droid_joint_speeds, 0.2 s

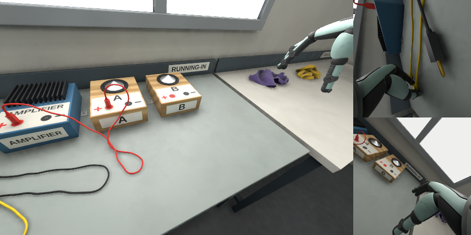R joints 22 107 48 111 144 -121 78, 429 -361 260, 0 0 -100, 100 0 0, 81, tips 13 -10 103, 18 89 104, 3 90 105. L joints 74 109 -73 98 92 -16 -35, 607 529 11, 51 50 -70, -70 71 -1, 3, tips 12 -29 105, 13 -53 107, 5 -37 62. Torso joints 101. Base. Head -17 25. Camera 256 -28 359, 67 -26 -69, -28 -96 10

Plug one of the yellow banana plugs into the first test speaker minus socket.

[0.00, 0.00, 0.00, 0.00, 0.00, 0.00, 0.00, 0.00, 0.000, 0.000, 0.000, 0.000, 0.000, 0.000, 0.000, 0.000, 0.000, 0.00, 0.00, 0.00, 0.00, 0.00, 0.00, 0.00, 1.00, 0.000, -0.016, -0.004, 0.000, 0.017, -0.005, 0.000, 0.001, -0.013, 0.000, 0.000, 0.000, 0.00, 0.00, 0.00]
